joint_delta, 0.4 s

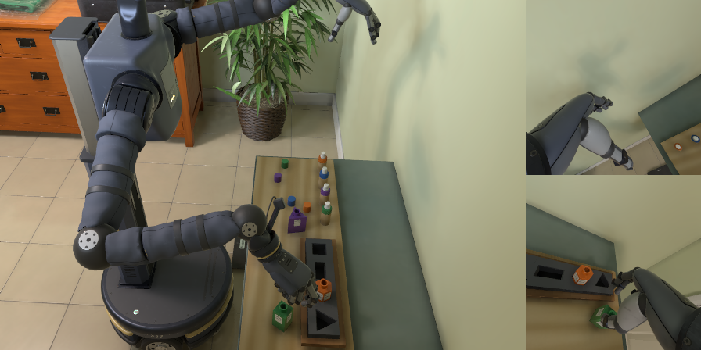R joints -13 67 18 108 46 -70 39, 467 -530 122, 1 0 -100, 89 -46 1, 46, tips 15 16 125, 24 77 126, 6 77 125, -10 41 64, -22 40 57. L joints 98 15 -54 75 55 -106 46, 625 76 451, 0 0 -100, -100 0 0, 96, tips 15 12 123, 21 -106 124, 4 -106 125, -13 -107 122, -28 -104 102. Torso joints 693. Base. Camera 399 -1105 985, -1 75 -66, 100 3 2

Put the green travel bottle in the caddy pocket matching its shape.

R452466553519449462556499t500500500i500500500m500500500r500500502l500500502 L499501500501499500501500 B500500500
